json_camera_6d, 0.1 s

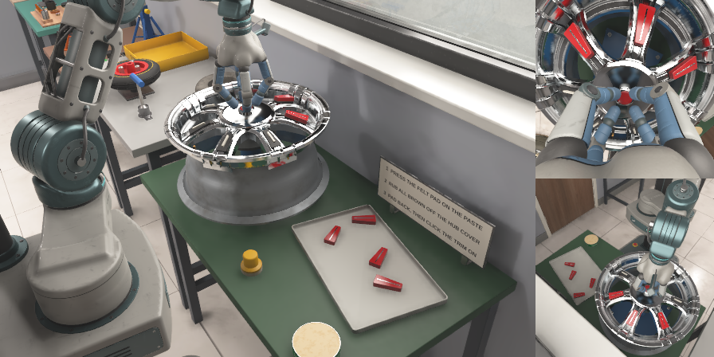R -51 -178 1129, 7 81 58, 17 56 -81, 27, tips 0 -22 158, 24 0 158, 0 24 158, -25 0 158. Base. Camera 747, -7 -81 -58
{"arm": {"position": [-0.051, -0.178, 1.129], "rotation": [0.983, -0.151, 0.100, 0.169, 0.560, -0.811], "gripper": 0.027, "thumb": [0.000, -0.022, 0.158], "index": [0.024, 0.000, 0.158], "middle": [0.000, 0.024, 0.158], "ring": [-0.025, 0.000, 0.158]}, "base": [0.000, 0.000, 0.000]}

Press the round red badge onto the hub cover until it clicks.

{"arm": {"position": [-0.051, -0.178, 1.130], "rotation": [0.983, -0.151, 0.101, 0.169, 0.560, -0.811], "gripper": 0.015, "thumb": [0.000, -0.016, 0.158], "index": [0.018, 0.000, 0.158], "middle": [0.000, 0.018, 0.158], "ring": [-0.020, 0.000, 0.158]}, "base": [0.000, 0.000, 0.000]}
